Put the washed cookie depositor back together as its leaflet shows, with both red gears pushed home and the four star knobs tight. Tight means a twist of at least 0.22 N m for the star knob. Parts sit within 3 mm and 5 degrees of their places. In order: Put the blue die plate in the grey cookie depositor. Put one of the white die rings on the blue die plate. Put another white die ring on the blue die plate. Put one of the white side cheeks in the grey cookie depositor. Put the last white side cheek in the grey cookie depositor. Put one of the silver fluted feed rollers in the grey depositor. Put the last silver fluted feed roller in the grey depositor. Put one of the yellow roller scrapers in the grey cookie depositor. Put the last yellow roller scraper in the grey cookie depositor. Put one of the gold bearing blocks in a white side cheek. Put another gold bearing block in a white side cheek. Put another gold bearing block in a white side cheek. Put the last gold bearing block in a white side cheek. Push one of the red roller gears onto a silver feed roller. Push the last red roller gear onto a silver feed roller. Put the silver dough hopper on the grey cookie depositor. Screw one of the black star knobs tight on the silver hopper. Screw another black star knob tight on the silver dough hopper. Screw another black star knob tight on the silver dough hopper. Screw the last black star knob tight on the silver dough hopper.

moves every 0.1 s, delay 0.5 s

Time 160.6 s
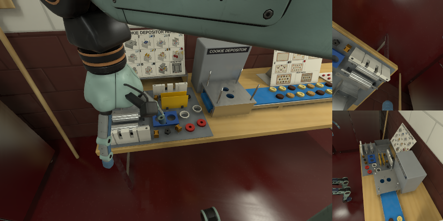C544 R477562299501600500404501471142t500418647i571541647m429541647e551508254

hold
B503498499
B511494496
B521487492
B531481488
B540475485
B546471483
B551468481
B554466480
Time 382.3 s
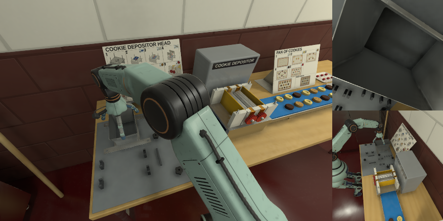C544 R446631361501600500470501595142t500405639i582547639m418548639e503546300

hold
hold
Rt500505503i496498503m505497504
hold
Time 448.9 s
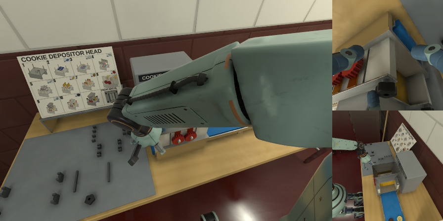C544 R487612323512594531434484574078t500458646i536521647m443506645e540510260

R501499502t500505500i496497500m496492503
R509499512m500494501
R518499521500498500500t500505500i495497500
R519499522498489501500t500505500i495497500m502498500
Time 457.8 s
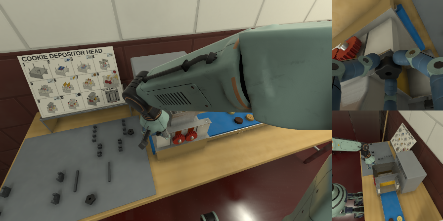C544 R492610333512595528436486575027t500481645i519505644m480518646e542510261

R500500501500507499500i467502483m521466479
R500500501500505499500i467503483m521465478
Rm520464479
Rt501524486i467505483m520463478
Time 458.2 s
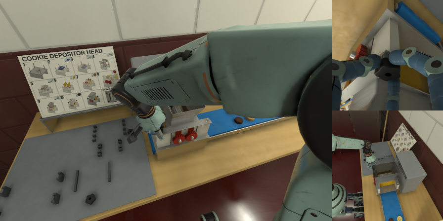C544 R492610333521595522459488591026t500482645i518500643m482520645e537512266

hold
Rt501524486i466506484m519462478
Rt501513494i482500493m514479490
Rt500499500i500499500m501500500
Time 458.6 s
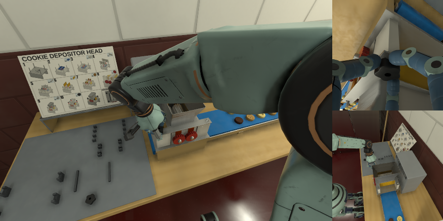C544 R492610333524595520467489594026t500482645i517501643m482520645e535513268

Rt500498500i502500500m499501500
Rt500496500i503502500m497502500
Rt500490500i508509501m491502500
Rt500488501i511511502m489502501
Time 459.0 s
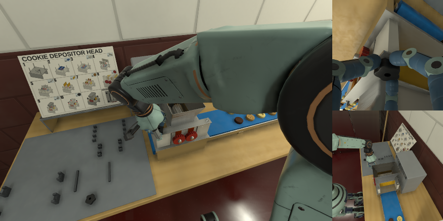C544 R492610333524595520466489594026t500482645i517502643m480519645e535513268

Rt500491501i510516503m492497501
Ri504509502m498495501
R499495499500499501500i500505501
R499486498
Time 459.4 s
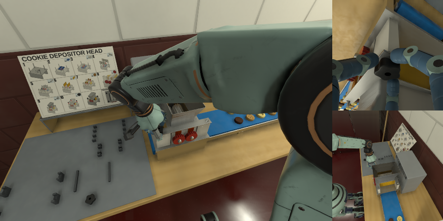C544 R492610334524595520467489594033t500478645i521501643m479521646e535513268

R492485498499494500500
R479492501498486501500i499500500m500499500
R468502508497479502500
R461512515497473502500
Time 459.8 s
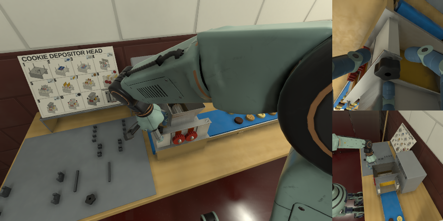C544 R492610334524595520467488594052t500467646i530516646m470519647e535513268

R459521522498469502500
R463528527498469502500
R467534532499470503500
R472537534501471503500
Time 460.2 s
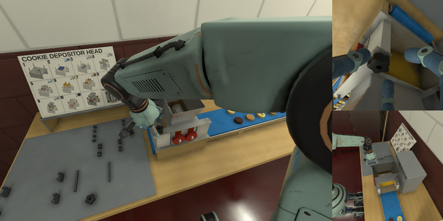C544 R486605334519596521454490588050t500467646i529516646m471517647e535512267

R476540535502472502500
R478541535503473502500
R481540533503476502500
R483538528503479502500
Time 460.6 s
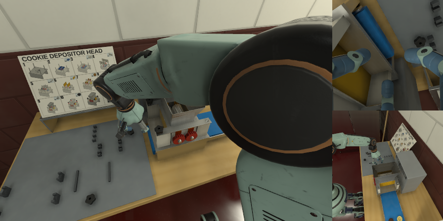C544 R469615344507597523421492560050t500467646i529516646m471517647e525518276

R486533522504481502500
R490527515504484502500
R495522509503490501500
R498517504501496501500
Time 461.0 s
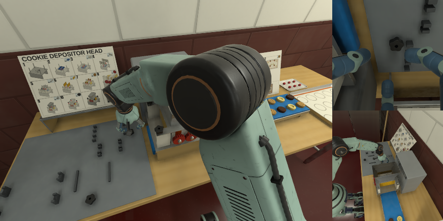C544 R457632359494597524403489523050t500467646i529516646m471517647e515528288

R500512501
hold
hold
hold
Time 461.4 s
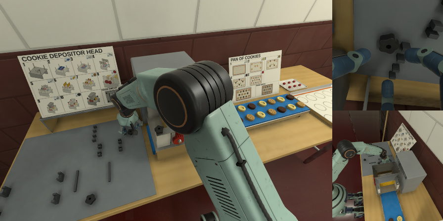C544 R452646367486596525401486497050t500467646i529516646m471517647e510538297

R499505499501500500500t500497500i503502500m498501500
R499510498
R499513498
R500514499
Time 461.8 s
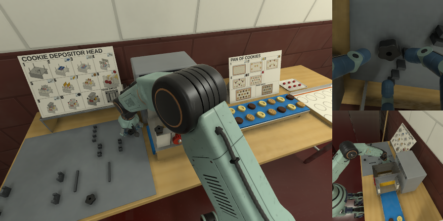C544 R451650368485596525401486495050t500467646i529516646m471517647e509540299

R500512500
R501510500
hold
R500502500
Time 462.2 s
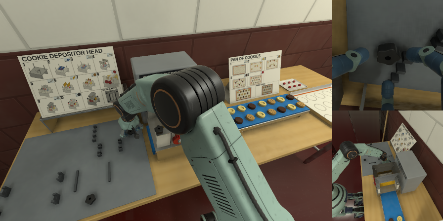C544 R451653367485595526401486495055t500465646i531518647m470517647e508541299

hold
hold
Rt500504501i497498501m505497500
hold
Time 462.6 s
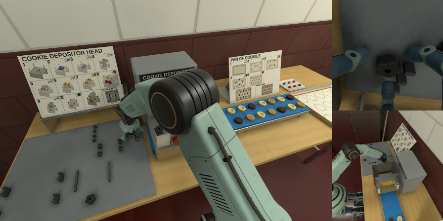C544 R451658367485595526401486495055t500464646i531518646m469518647e507543301

Rt500505500i496497500m505497500
Rt500506500i496497500m505497500
Rt500506500i496497500m505497500
R500500500t500505500i496497500m505497500
Rt500506500i496497500m505497500
Rt500506500i496497500m505497500
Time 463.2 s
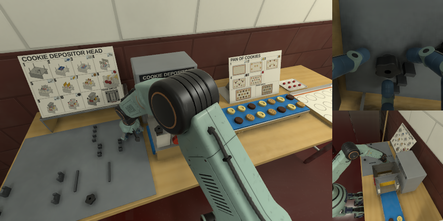C544 R451658367485595526401486495050t500467647i529518647m472516647e507543301

Rt500503500i496497500m503499500
Rt500500499i498499500m501499499
Rt500506497i494496497m508495496
Rt500512495i488493494m514491493
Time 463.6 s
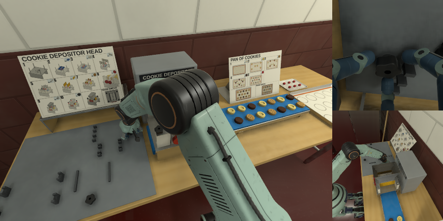C544 R451658367485595526401486495038t500473647i525514647m478513647e507543301

Rm513492494
hold
hold
hold
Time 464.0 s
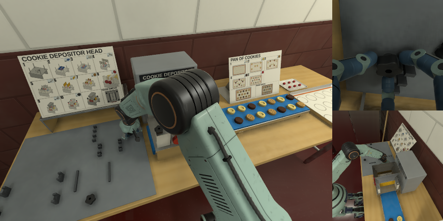C544 R451658367485595526401486495033t500476647i522513647m480512648e507543301

R500486500
R500470500
R500460499500499500500
R500457499499498500500
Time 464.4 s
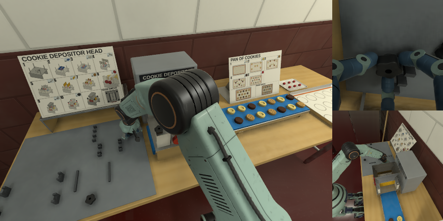C544 R451658367485595526401486495030t500477647i521512646m481511646e507543301

R503449500499496499500
R507441501499494499500i489492495
R512437502499494499500t500512495i487491493m514491493
R517438503499494499500t500514494i485490492m515490492
